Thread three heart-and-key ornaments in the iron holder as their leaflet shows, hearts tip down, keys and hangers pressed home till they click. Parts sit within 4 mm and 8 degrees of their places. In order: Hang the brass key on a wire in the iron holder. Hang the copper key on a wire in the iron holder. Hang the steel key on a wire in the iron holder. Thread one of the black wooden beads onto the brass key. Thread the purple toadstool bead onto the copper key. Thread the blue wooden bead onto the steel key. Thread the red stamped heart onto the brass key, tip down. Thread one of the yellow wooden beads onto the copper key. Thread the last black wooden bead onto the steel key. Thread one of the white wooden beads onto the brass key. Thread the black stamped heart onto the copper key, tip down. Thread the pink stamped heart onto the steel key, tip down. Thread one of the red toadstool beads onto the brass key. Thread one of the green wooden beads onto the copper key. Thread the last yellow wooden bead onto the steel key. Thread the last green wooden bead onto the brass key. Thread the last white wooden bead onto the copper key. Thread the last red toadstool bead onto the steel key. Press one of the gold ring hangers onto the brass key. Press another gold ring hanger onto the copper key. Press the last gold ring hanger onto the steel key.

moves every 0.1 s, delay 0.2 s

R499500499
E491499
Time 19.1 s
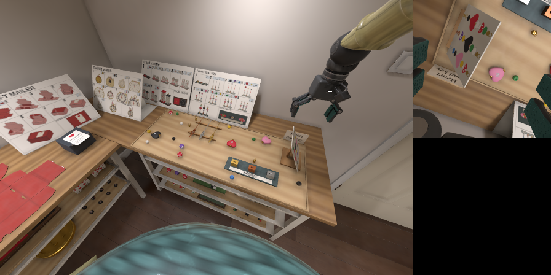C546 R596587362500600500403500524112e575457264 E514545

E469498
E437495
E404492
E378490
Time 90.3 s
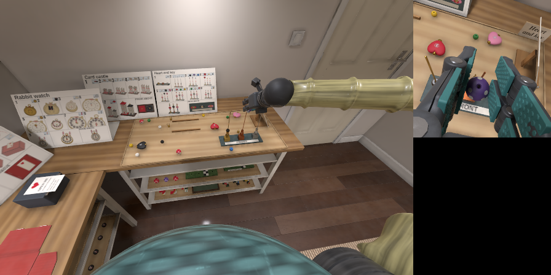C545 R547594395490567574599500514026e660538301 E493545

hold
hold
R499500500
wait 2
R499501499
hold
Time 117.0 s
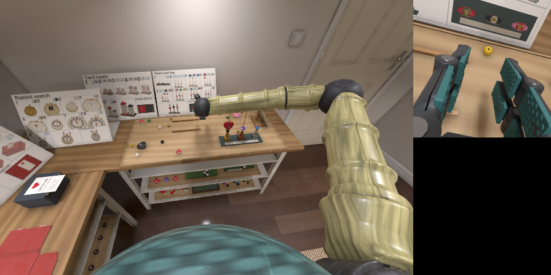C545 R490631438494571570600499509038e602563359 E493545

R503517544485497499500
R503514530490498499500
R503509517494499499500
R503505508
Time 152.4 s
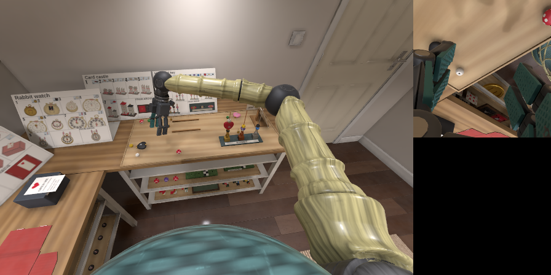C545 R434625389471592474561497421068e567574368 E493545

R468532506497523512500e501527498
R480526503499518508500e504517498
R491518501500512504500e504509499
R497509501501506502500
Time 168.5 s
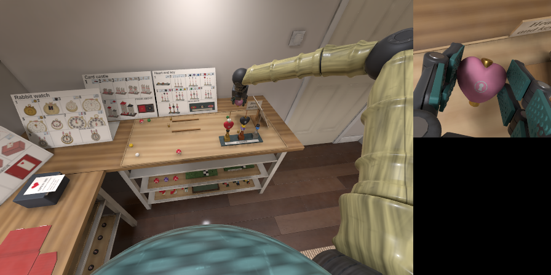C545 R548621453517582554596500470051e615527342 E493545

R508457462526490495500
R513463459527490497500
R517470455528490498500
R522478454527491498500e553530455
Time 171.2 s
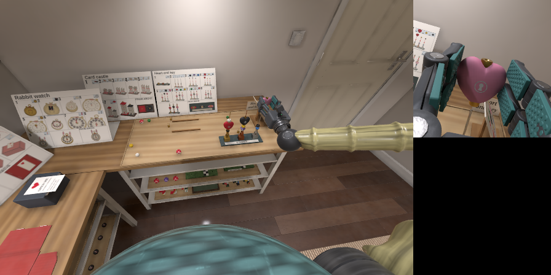C545 R569595403488490599599500512051e668547291 E493545

R500508500
hold
R499502500
hold
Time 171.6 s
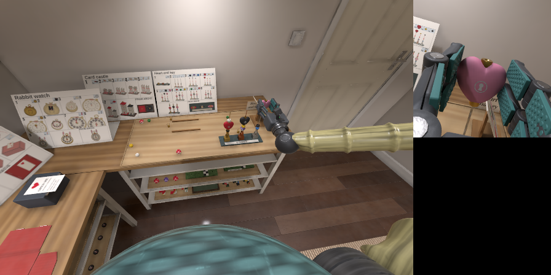C545 R569598403489489599599500511051e667547293 E493545

hold
R500507500
R500515500
R499526500
R499535500
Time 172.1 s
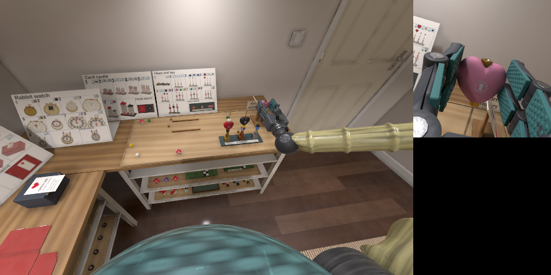C545 R569599403489490599599500511051e666548294 E493545

R499536500
R499532500
R499526499
R499520499499500500500
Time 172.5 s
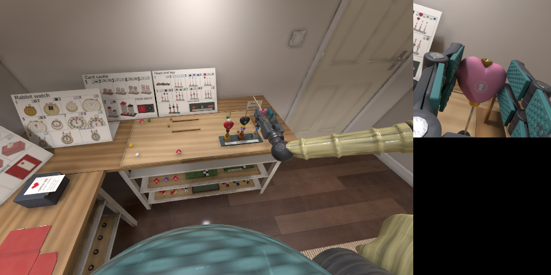C545 R569612403489489599599500511051e663551301 E493545

R499514500
R499509500500500500510
hold
hold
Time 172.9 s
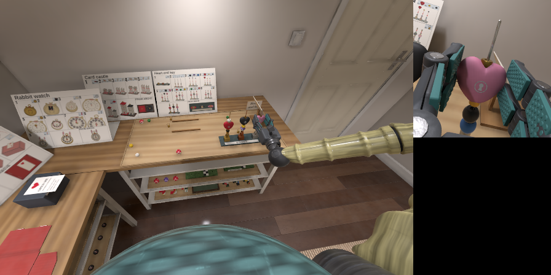C545 R569621403489490599599500511051e661554307 E493545

hold
hold
hold
R501499493
R501497486e508498487
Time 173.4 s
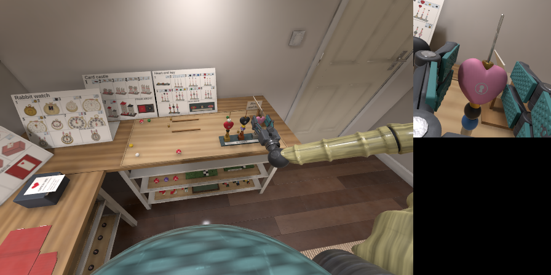C545 R569622403489490599599500511062e660554307 E493545

R501494479497500499500e513498477
R499490476493499499500
R490480479487498499500e523504456
R477471486483497498500e520503462
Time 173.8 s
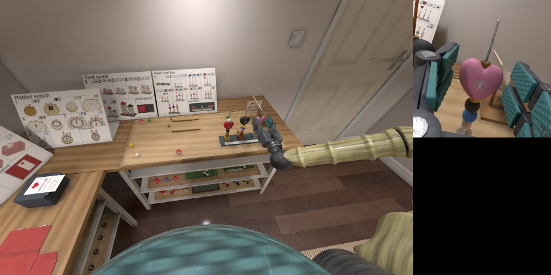C545 R569620397489492599599500511062e664554302 E493545

R462466495482495497500e501479490
R453466503483494497500e481452516
R448469508485494497500e468439529
R447474509487495498500e459437534
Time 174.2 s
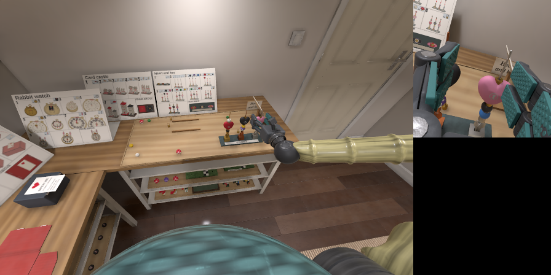C545 R560609391484515598599500516062e668551291 E493545

R446479511488496498500e451437535
R445483513488496497482
R443487513489496497500
R441490513490496497500
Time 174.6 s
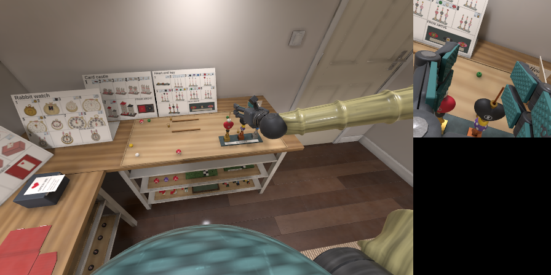C545 R537597395478535591597500523061e651525306 E493545

R441495515491495498500
R441498516491495498500
R441501515492496498500e436470523
R441504515493496497500
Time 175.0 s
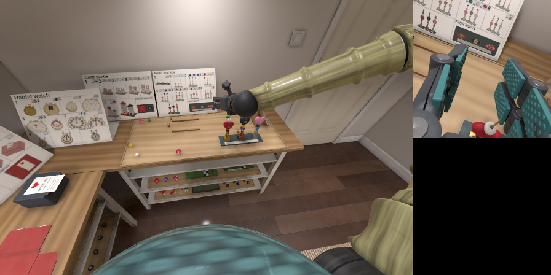C545 R512592401475549583596500529044e625505320 E493545

R441506516493496497500
R443508517493496498500
R443510516494495498500
R443512516495495498500
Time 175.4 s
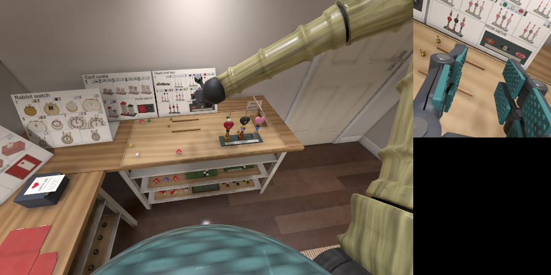C545 R486594408473560575594500534043e597495331 E493545

R443514517496495498500
R444515518496495499500
R446516518496495499500e446508512
R447517518496495498500e446510511
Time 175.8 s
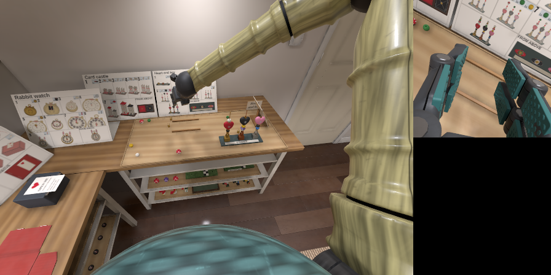C545 R461598415470567568591500540043e571494339 E493545

R446518518497495498500
R447519519498494498500
R448522520498494499500
R449523520498494499500
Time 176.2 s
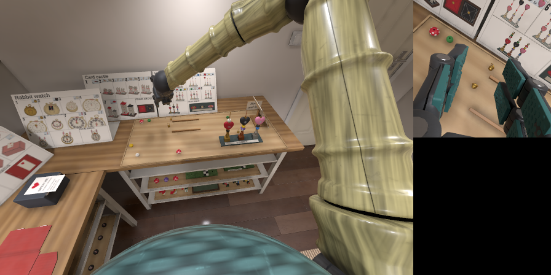C545 R436606423468572561588500547043e546500345 E493545

R450525520498493499500
R451526521499492499500
R453530521499491499500
R456534520499490499500
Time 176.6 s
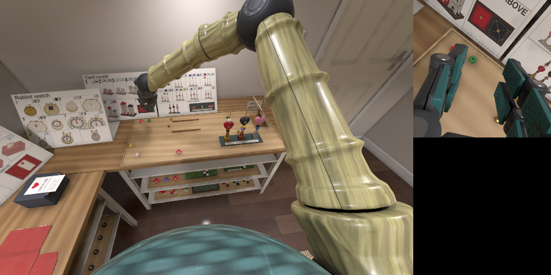C545 R412615431464576554583500556043e528516352 E493545

R464538518500490499500
R474538516500490498500
R486532511500492499500
R495523507500494500500
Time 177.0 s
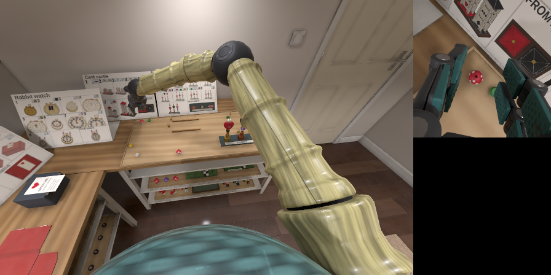C545 R391628438458578546574501567044e515542359 E493545

R501512504
hold
R502502501
hold
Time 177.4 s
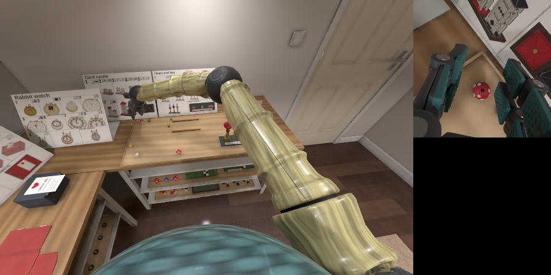C545 R386638441454579541567501574044e512556361 E493545

hold
hold
hold
R501501500
